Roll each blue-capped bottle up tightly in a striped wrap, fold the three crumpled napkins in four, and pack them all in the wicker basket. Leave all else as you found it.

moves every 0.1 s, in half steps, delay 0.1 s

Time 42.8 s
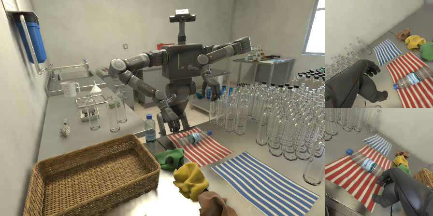C522 R514632486514599505552497415029t515525624i521569625m504569625r488569621l472571609e430541514 L564587492492600495450501586057t515489624i521417625m504417625r488417622l472416610e627518542

R495504503 L473582538495490503500t500494500i500507500m500507500r500505500l500503500e465554477
R495504503 L477582535495492503500i500505500r500505500l500504500e468550482
R497504505 L478584535496494503500t500494500i500505500m500505500r500505500l500506500
R497506505 L484584532498496500500t500496500i500505500m500505500r500505500l500504500
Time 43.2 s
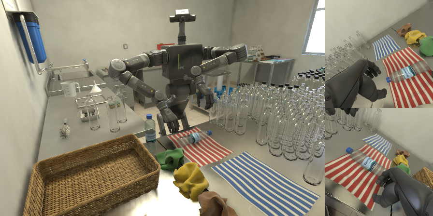C522 R513633487514599505552497415029t515525624i521569625m504569625r488569621l472571609e429541515 L558603499491599490443503582044t515483624i521424625m504424625r488423622l472421610e621528537

R499506504 L488584531t500496500i500505500m500505500r500505500l500504500e484588499
R499512504 L491586528500498500500t500496500i500504500m500504500r500504500l500504500e496606511
R501514506 L493588528t500496500e497604517
R501514506 L497582523t500494499i500504500m500502500e494588520
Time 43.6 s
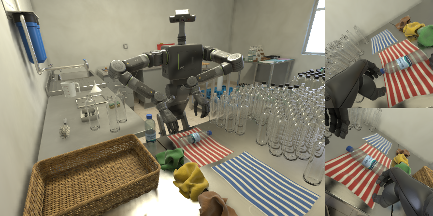C522 R512635487514599505552497415029t515525624i521569625m504569625r488569621l472571609e429542515 L555621505491599490442503581033t515478624i521430625m504430625r488430622l472427610e618545537

R501514506 L496572521t500499500i500501500m499500500e497580523
R500512502 L499556515498500500500e498562521
R500510502 L500542512t499501500e500550518
L501522506i500499500m501500500e500528512
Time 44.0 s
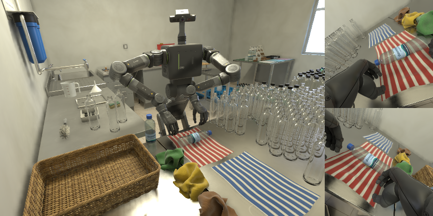C522 R512638488514599505552497415029t515525624i521569625m504569625r488569621l472571609e430544514 L554636508491599489441503581029t515475624i521432625m503431625r488430622l472429610e617561541

Lm501500500
hold
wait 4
R502496502
hold
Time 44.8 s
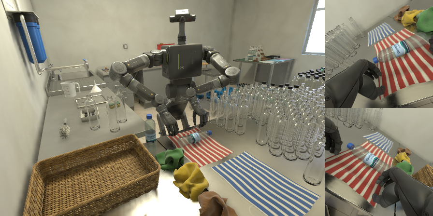C522 R512639488514599505552497415029t515525624i521569625m504569625r488569621l472571609e430544514 L554639509491599489441504581029t515475624i521431625m504431625r488430622l472429610e617565543

hold
hold
Le494488493
Le486466480
Le476448472
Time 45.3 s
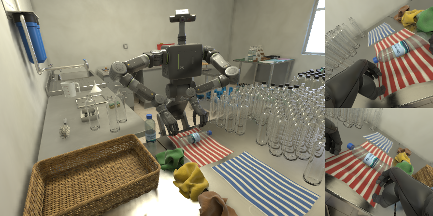C522 R512639488514599505552497415029t515525624i521569625m504569625r488569621l472571609e430544514 L554639509491599489441503581029t515475624i521431625m504431625r488430622l472429610e617564542

Le469440469
Le472448475
hold
hold
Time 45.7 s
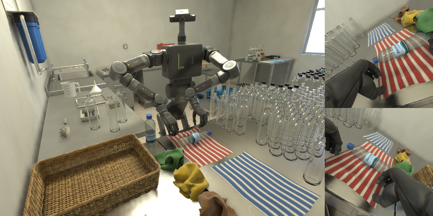C522 R512639488514599505552497415029t515525624i521569625m504569625r488569621l472571609e430544514 L554639509491599489441504581029t515475624i521431625m504431625r488430622l472429610e612554537

hold
hold
R500506502 L500506502
R501516504 L498516502e499524506
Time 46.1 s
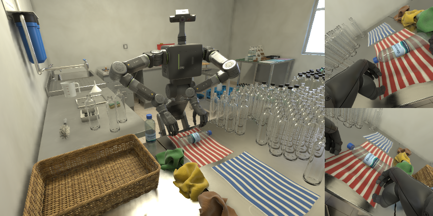C522 R512639488514599505552497415029t515525624i521569625m504569625r488569621l472571609e430544514 L554639509491599489441504581029t515475624i521431625m504431625r488430622l472429610e612553537

R503526504 L498526502e505540513
R503528504 L500528502e508548519
R503526504 L500526502e504544518
R501520504 L500520502e503534514
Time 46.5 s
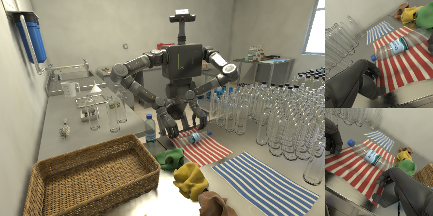C522 R512644488514599505552497415029t515525624i521569625m504569625r488569621l472571609e432547513 L554644509491599489441503581029t515475624i521431625m504431625r488430622l472429610e612559539

R500512502 L500512502e500520508
R500502502
hold
hold
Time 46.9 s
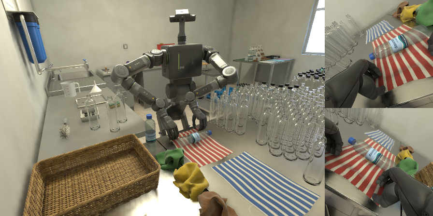C522 R512646488514599505552497415029t515525624i521569625m504569625r488569621l472571609e433549513 L553646509491599489441504581029t515475624i521431625m504431625r488430622l472429610e613564541

Lt500500501
Rm500501501 L500500502e485480487
Lm499500500e472456475
Rt500499501 Lt501501500e463444471
Le462446475
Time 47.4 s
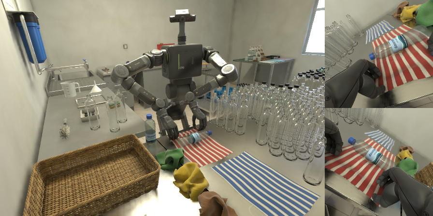C522 R512646488514599504552497415029t515525624i521569625m504569625r488569621l472571609e432549513 L553646509491599489441504581028t515474625i521431625m504431625r488430622l472429610e611560538

hold
Lt500502500m501500500
Rt500499500 L502500502
hold
hold
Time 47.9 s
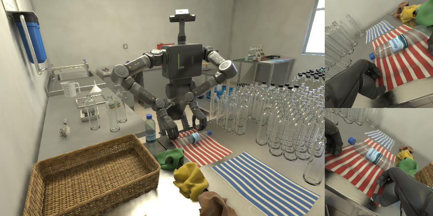C522 R512646488514599505552497415029t515525625i521569625m504569625r488569621l472571609e432549513 L553646509491599489441503581029t515475624i521431625m504431625r488430622l472429610e606553535

R502502500t500502500i500498500m500498500r500498500l500498500 L502500500498500498500t500498500i500502500m500502500r500503500l500502500
R504504497t500506499r500494500l500494500 L502502500495500495500t500492499i500504499r500506500l500506500e496514503
R504504497t501516496i500493499m500496499 L504502497t501482496i500509498m500504499e501520506
R504504497t502525492i500488497m500494498r500496500l500496500 L505502495t502474491i500514496m500507498r500504500l501504500e507520507
R504502497t502524491i500487496m500493498r500497500l500498500 L507500494498498500500t502478491i500513496m500507497r500503500l501503500e512516508
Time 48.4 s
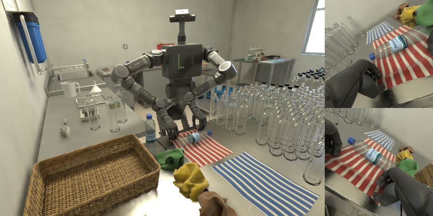C522 R512646488514599504552496415020t515532623i521566625m504566625r488565621l472566610e433549512 L553646509493599487442506581017t516467623i521436624m504434625r488436622l472434610e606555536

R504500497i500491497m500494499r500497500l500497500 L504500497t501487494m500506498r500504500l500504500e512516508
R504500497t501508497i500494498m500495499r500498501l500497500 L504498497498500500500t501493498i499507498e512514508
R504500497t501507498i499493498r500498501l500496500 L505500497i499507498m500503500r500503500l500503500e512514508
R504500497t501507497i499492497m500497499r500498501 L504498497t501497499i499507498r500502500l500503500e512514508
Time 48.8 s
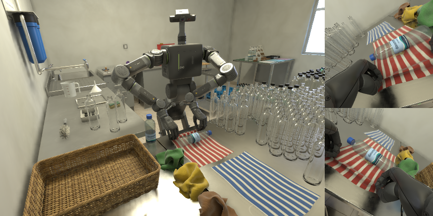C522 R513647487514599504552497415000t516550617i521558623m504559623r488560621l472563610e434549512 L554647508493599486441507580000t516450617i521443623m504441622r488440621l472438610e608558537

R504500497t501508497i499490497m500496499r500498500l501497500 L504498497t501499501i500506499m500502501r500503500e512514508
Lt501498500i500507498l500502500
Rt502509496m500495499r500499500l500498500 Lt501496499i500508497m500502500r500503500l500502500
Ri500489496l500498500 Lt501495498i499509497m500503499r500503500l500503500
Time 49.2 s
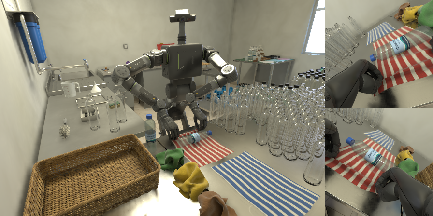C522 R513647486514599504552497415000t516551618i521558624m504558623r488556621l473559610e434549511 L555647507493599486441507580000t516451619i521443624m504443623r488443621l472441610e611560539

Rt502510496m501495499r500499501 Lt501494498
R502500500 L502500500i499510497m500502500e505510505
Rt502510495i499488496m501495498r500499500l500499500 Lt502494498m500502500e507512507
Rt502511495m500494498r500499500l500498500 Lt502493497r500501500l500501500
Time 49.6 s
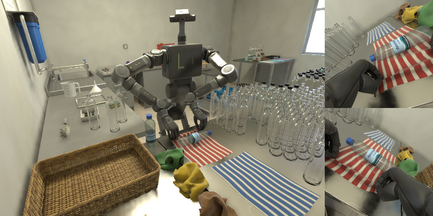C522 R514646486514599504552497415000t516551619i522558624m504557624r488555621l473557610e434549511 L555647507493599486441507581000t515450619i520443625m504445623r488446621l472444610e611561539

Lt502490495i500512495m500503499l500502500
Ri498487495r500499500
Rt502512494m501494498 Lt502493497i500511496
Rr499499500l500499500 Lt502497499i499508497m500501500
Lt502494498i499510497m500502500r500501500
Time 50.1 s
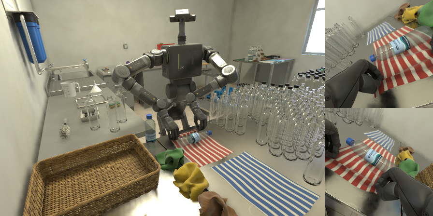C522 R514646486514599504552496415000t517551619i521557625m504556624r488553621l472555610e434549511 L555647507493599486441507581000t515450619i521444625m504446623r488447621l472446610e612562540

Lt502491496i499512496m500503499
Lt503487495i499513495m500504499
Lt503486493i499514494r500501500l500501500
R500498502 L500496502t503486493m500504498
R500494502 L500492502i498515494r500501500l500502500e505506503
R502484502 L502484500e514508507
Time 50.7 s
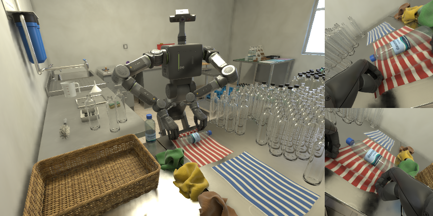C522 R514646486514599505552497415000t517551619i521557625m504556624r487553621l472555610e434549511 L555646507493599486441507581000t515449619i522445625m504447623r488449621l472447610e612562540

R504474499 L504474499e518512511
R504466497 L505466495t501512505i501501500m501498502l501502500e523510512
R504462491 L507464493t501508505i501506500m501502502r500504500l501503500e522506510
R508460488 L508462488502502502500r500500501l500499500
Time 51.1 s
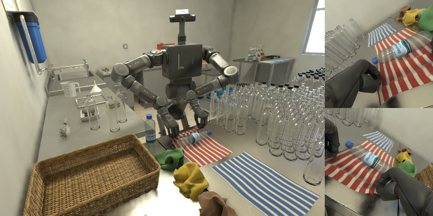C522 R514642485514599505552497415000t517551619i521557625m504556624r487553621l472555610e433547511 L556641506493599486441507581000t515453621i521444626m504447624r488449621l472449610e615563541

R511464482502500502500 L511464484505504503500t501497499i500506497m500501499r500499500
R512468477 L514468479505504503500t502486495i499510496m500504498
R510476480502498502500 L514476481503504504500t501495498i500504498m500502499
R506488491 L508488490502502502500t501498500m500502500
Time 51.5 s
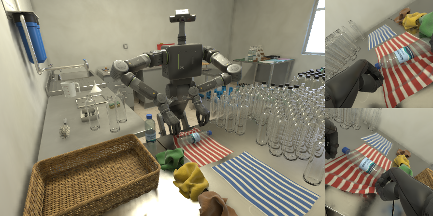C522 R516635481513599506552498415000t517551619i521557625m504556624r487553621l472555610e433542510 L558635502491599489443504582000t515455623i521447626m504448625r488449621l472448610e620560542

R502496500500500502500 Lm500501500
Li499504499
hold
hold
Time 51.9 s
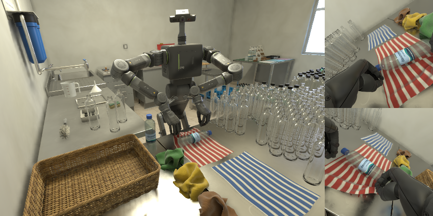C522 R516634480512599506552499415000t517551619i521557625m504556624r487553621l472555610e434541510 L558634501490599490443503582000t515456624i521447626m504449625r488449621l472447610e621559542

L500498502500502500500t500499499i500503499r500499500l500499500
L497500505502506498500t500501500i500502499m500500499
L493500506501512496500t500508500i500494500m500494500r500493500l500494500
L489502506503516493500t500506500i500497499m500498500r500497500l501496500
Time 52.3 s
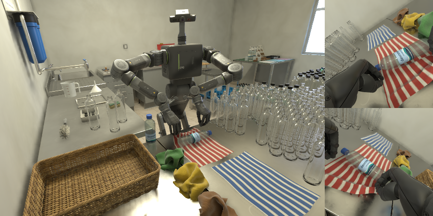C522 R516634480512599506552499415000t517551619i521557625m504556624r487553621l472555610e434541510 L558634502491599491446503584000t514458624i521447626m504448625r488448621l472446610e621559542

L485502507503518493500t500507500i500495500m500494501r500494500l500495499
L483504507503520493500t500503500m500497500r500497500
L483504507503522493500t501506500i500494500m500493500r500493500l500493500
L486502509505522493500t501504501r500496500l500495500
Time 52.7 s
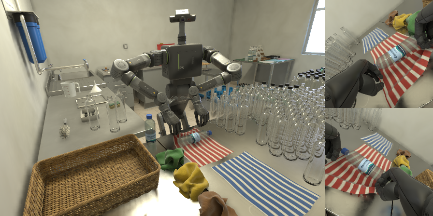C522 R516634480512599506552499415000t517551619i521557625m504556624r487553621l472555610e434541510 L555635503495600494457503590008t514465624i521442626m504442625r488442621l472441609e619558541

L484502509505522493500t500505500i500495500m500494500r500494500l500493500
L486502509503520493500t500502500m500498500r500498500l500498500
L487502507501516494500t500505500i500495500m500495500r500494500l500494500e492508500
L491502506501510496500t500510500i500490500m500490500r500490500l500490500e499514504
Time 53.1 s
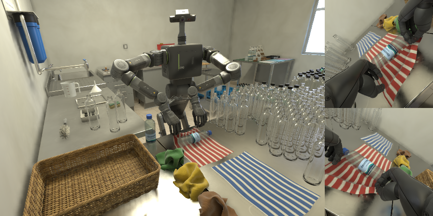C522 R516634480512599506552499415000t517551619i521557625m504556624r487553621l472555610e434541510 L552636504499600497471503596019t515470624i521436626m504436625r488436621l472434609e617557540

L497500505502506498500t500510500m500490500r500490500l500490500e499514504
L500498502
hold
hold
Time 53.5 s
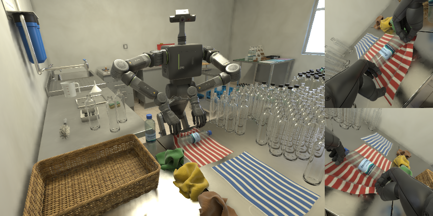C522 R516634480512599506552499415000t517551619i521557625m504556624r487553621l472555610e434541510 L551637505501600498475503597039t515480624i521426626m504426625r488425621l472424609e617559540

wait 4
L500498502
hold
hold
hold
Le492482491
L498498502e480456480
L500498502e468438472
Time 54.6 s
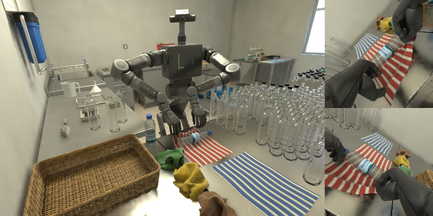C522 R516634480512599506552499415000t517551619i521557625m504556624r487553621l472555610e434541510 L550637505501600498475502597039t515480624i521426626m504426625r488425621l472423609e617558540

Le460432471
Le463436477
Le471458486
hold
